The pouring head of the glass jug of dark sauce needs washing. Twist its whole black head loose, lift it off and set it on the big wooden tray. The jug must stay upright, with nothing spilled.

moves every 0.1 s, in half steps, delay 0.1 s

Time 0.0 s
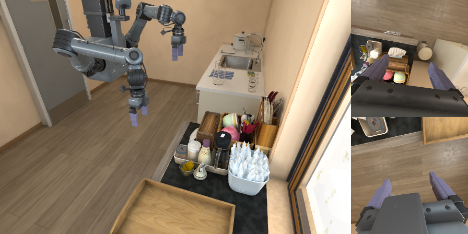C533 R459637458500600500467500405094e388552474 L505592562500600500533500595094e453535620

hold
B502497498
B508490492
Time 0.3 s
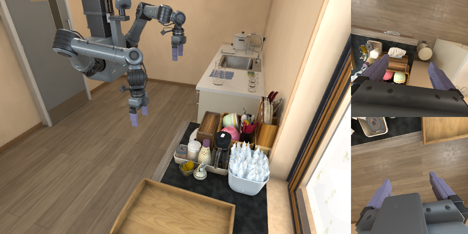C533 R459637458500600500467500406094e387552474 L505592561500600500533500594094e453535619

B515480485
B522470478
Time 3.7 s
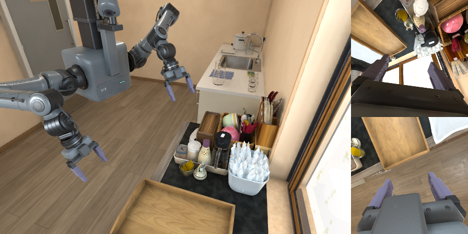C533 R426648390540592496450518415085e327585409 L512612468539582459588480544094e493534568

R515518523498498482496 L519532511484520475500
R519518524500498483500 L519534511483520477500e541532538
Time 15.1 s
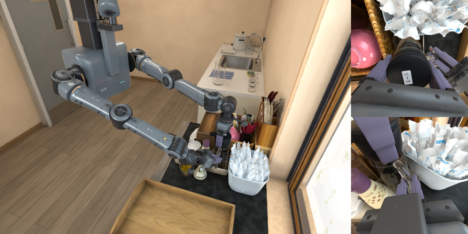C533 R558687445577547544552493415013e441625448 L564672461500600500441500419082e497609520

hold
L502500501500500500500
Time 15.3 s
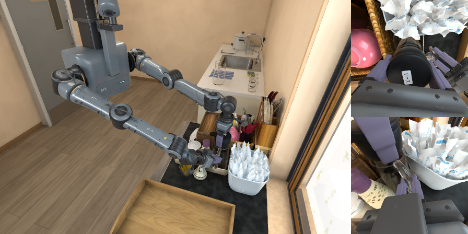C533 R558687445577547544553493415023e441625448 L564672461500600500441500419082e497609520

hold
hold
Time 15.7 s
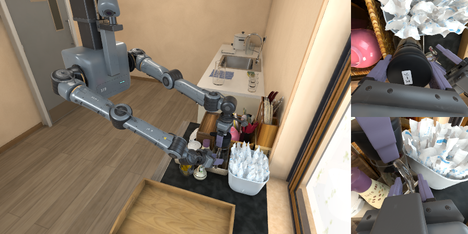C533 R558687445576547544553494415039e441625448 L564672461500600500441500419082e497609520

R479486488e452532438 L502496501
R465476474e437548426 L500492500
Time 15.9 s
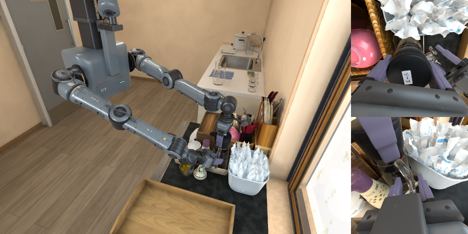C533 R556687445577547544552495415039e436629442 L564672462500600499441499419082e497609520

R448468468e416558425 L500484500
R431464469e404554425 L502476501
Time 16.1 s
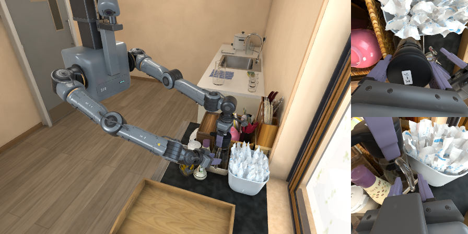C533 R552684442577547544552494415039e427635433 L564671461500600500441500419082e497609520

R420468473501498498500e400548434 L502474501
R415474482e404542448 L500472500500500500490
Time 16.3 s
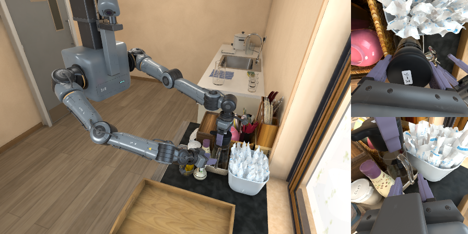C533 R543680438577547543552494415039e415640426 L564668461500600500441500419084e497608520

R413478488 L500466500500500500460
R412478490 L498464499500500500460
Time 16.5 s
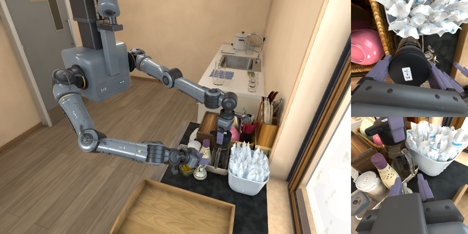C533 R534677436577547544552494415039e405644421 L564665461500600500441500419084e497606520

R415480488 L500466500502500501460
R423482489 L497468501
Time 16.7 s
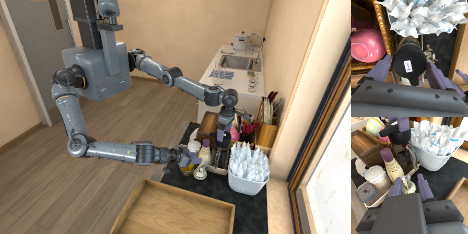C533 R524675435577547544552494415039e395647418 L564661461500600500441500419084e497604519

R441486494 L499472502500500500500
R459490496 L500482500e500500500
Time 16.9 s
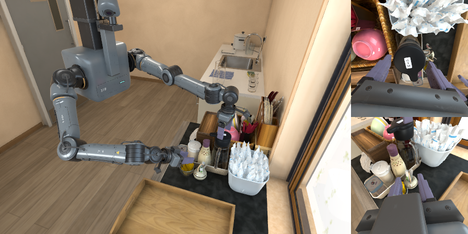C533 R514673434577547544552494415039e388648416 L564657461500600500441500419084e497603519

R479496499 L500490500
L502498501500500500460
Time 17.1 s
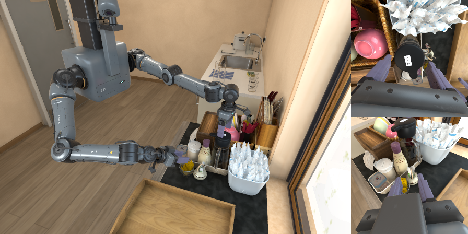C533 R512672433577547544552494415039e386648415 L564655461500600500441500419064e497603519

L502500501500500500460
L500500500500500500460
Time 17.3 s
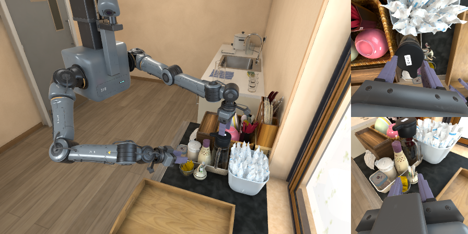C533 R512673433577547544552494415039e386648415 L564655461500600500441500419042e497603520

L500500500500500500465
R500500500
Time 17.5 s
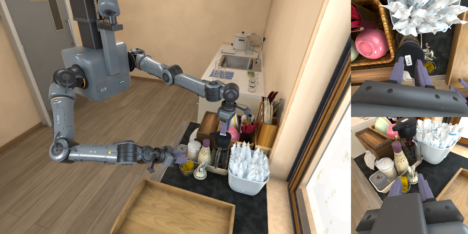C533 R512672433577547544553494415039e386648415 L564655461500600500441500419013e497603519

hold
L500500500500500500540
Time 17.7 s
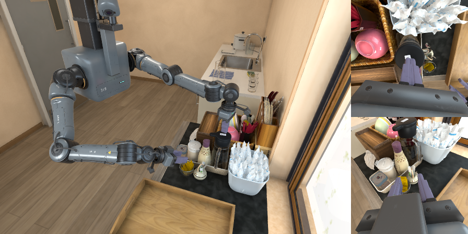C533 R512673433577547544553494415039e386648415 L564655462500600500441500419000e497603519

L500500500500500500540
L500500500500500500540
L500500500500500500540
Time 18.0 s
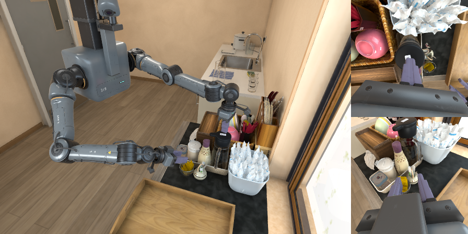C533 R512673433577547544553494415039e386648415 L564655462500600500441500419000e497603519

L500500500500500500540
L500500500500500500540
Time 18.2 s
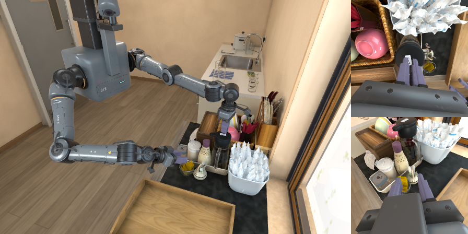C533 R512673433577547544553494415039e386648415 L564655462500600500441500419023e497603519

L500500500500500500540
L500500500500500500540
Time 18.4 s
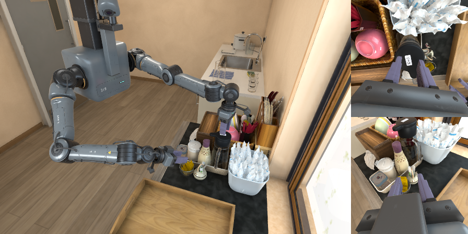C533 R512673433577547544553494415039e386648415 L564655462500600500441500419052e497603519

L500500500500500500534
hold
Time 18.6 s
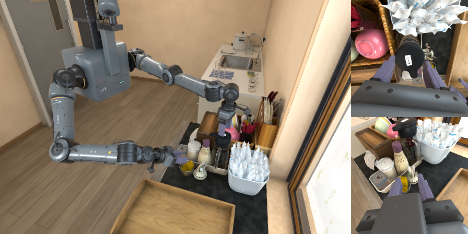C533 R512673433577547544553494415039e386648415 L564655462500600500441500419081e497603519

hold
hold
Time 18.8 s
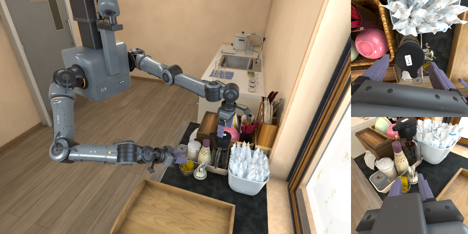C533 R512673433577547544553494415039e386648415 L564655462500600500441500419093e497603519

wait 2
L498522499
L496544501
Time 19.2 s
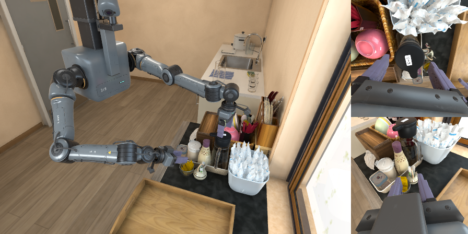C533 R512672433577547544553494415039e386648415 L564656461500600500441500419093e497604519

L496556501
L500554500
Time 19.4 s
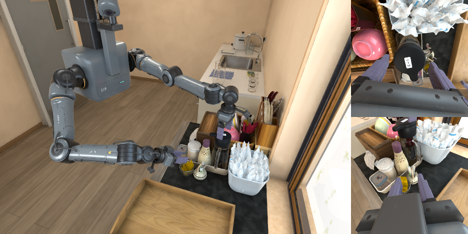C533 R512673433577547544553494415039e386648415 L563662462500600500441500419093e497607519

L502550501
L500542500
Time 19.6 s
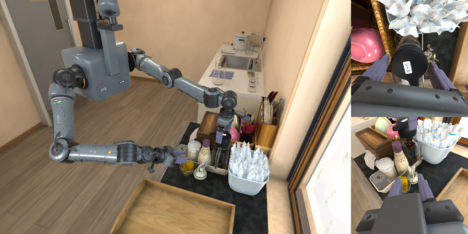C533 R512673433577547544553494415039e386648415 L563668462500600500441500419093e497609520

L500526500
hold
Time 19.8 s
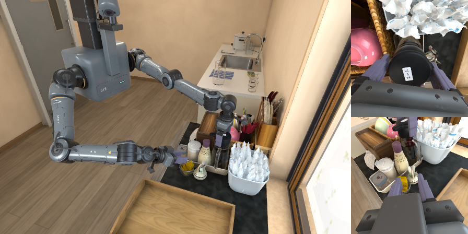C533 R512673433577547544553494415039e386648415 L563672462500600500441500419093e497610520

hold
L501498498500500500460
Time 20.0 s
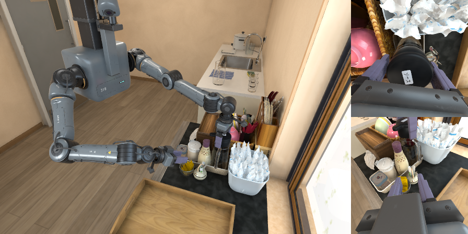C533 R512673433577547544553494415039e386648415 L563672462500600500441500419093e497610520

L498500499500500500460
L500500500500500500460
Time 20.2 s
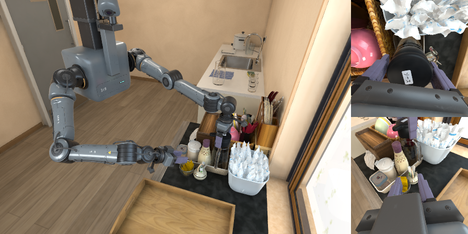C533 R512673433577547544553494415039e386648415 L563672462500600500441500419093e497610520

hold
L500498500500500500460
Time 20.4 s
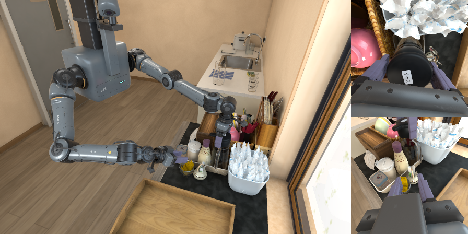C533 R512673433577547544553494415039e386648415 L563672462500600500441500419085e497610520

L500500500500500500490
L500498500500500500490
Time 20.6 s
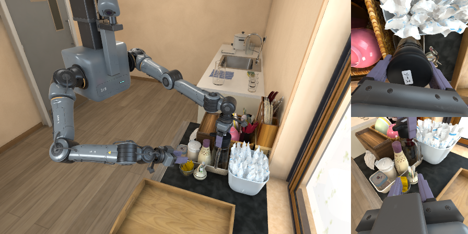C533 R512673433577547544553494415039e386648415 L563672462500600500441500419082e497610520

L500496500500500500490
L500490500
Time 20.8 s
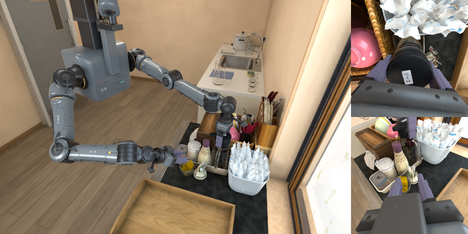C533 R512673433577547544553494415039e386648415 L563672462500600500441500419082e497610520

L500484500
L501474498
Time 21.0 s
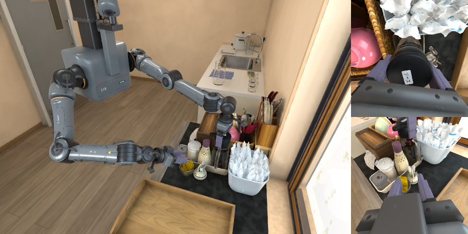C533 R512673433577547544553494415039e386648415 L563672462500600500441500419082e497610520

L505462498
L503468499
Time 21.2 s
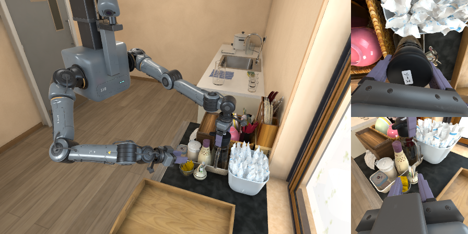C533 R512672433577547544553494415039e386648415 L563669461500600500441500419082e497608520

L500468500
L500464500
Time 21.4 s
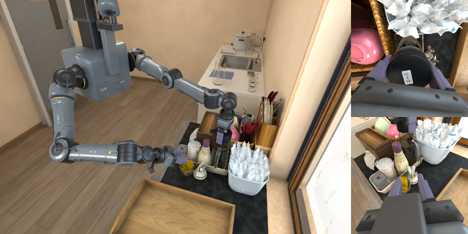C533 R512673433577547544553494415039e386648415 L563664462500600500441500419082e497607520

L502462501
L499466502
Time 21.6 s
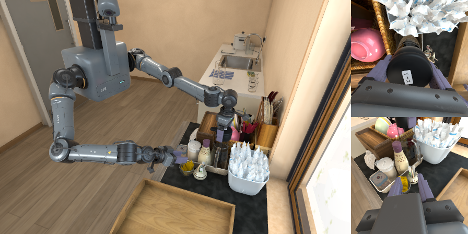C533 R512673433577547544553494415039e386648415 L564661461500600500441500419082e497605519

L497472501
L500480500
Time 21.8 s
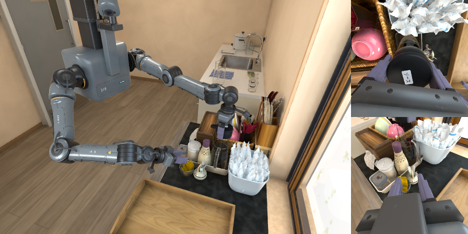C533 R512673433577547544553494415039e386648415 L563657461500600500441500419082e497603519

L500490500
hold
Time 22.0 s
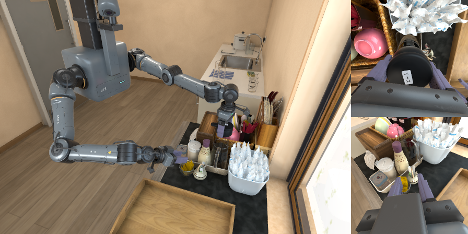C533 R512673433577547544553494415039e386648415 L563656461500600500441500419082e497602519

hold
L500500500
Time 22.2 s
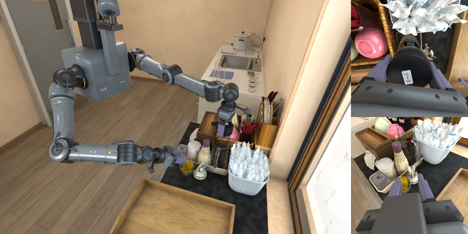C533 R512673433577547544553494415039e386648415 L563655462500600500441500419082e497603519

B500500499
B500500493
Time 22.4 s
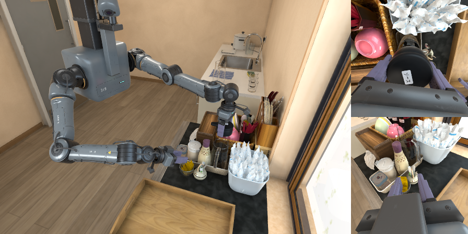C533 R512673433577547544553494415039e386648415 L563655461500600500441500419082e497603519

B500500482
B500500468
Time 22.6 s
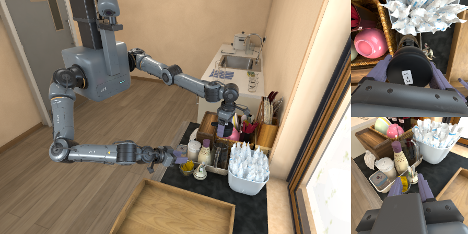C533 R510672432577547543551494414039e383648415 L562655459500600500440500420082e496603517

B500500455
B500500445
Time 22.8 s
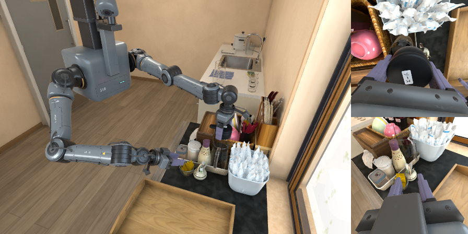C533 R502672423580547537545494411039e375648417 L556655447500600500434500425082e495602510

B500500437
B500500431
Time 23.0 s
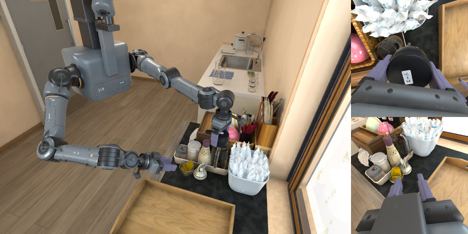C533 R494672416583547531538494408039e363648419 L549655436500600500429500429082e492602501

B500500427
B500500426
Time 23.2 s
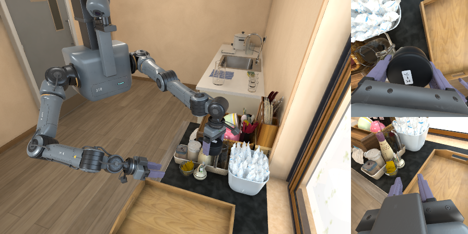C533 R480672406586547522528494404039e350648423 L537655419500600500422500438082e487602490

B500500427
B500500432
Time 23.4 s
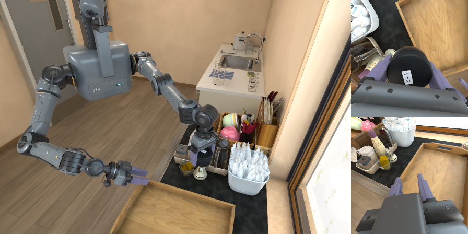C533 R464672397588547512517494402039e337648429 L522655404500600500415500447082e481602480

B500500438
B500500447
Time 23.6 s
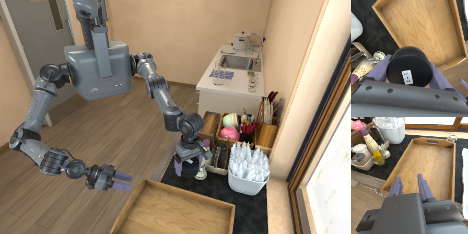C533 R449672391588547503506494400039e327648436 L507655391500600500410500456082e475602472

B500500458
B500500469
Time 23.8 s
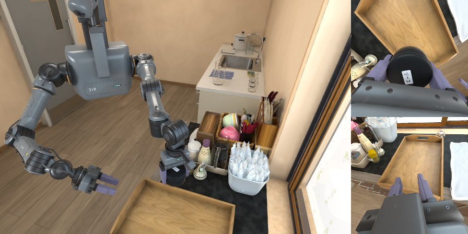C533 R437673387588547496499494400039e320648441 L496655383500600500407500463082e470602466

B500500482
hold
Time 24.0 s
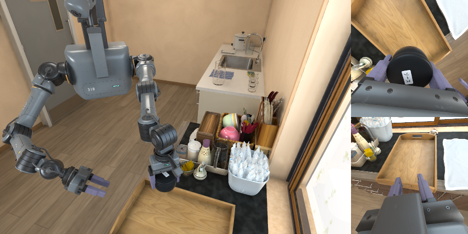C533 R430673385588547492494494400039e317648443 L488655379500600500405500468082e467602464

hold
L498524506 B500500500
